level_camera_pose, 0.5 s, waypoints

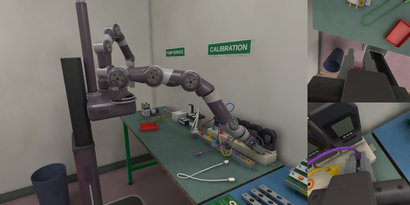R 500 468 787, 75 66 7, 8 1 -100, 12. L -191 229 1471, 0 100 0, 51 0 -86, 23. Base. Camera 533, -1 25 97, 100 5 0
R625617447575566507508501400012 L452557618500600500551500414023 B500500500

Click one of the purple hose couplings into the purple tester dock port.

R625616447575566506508501400023
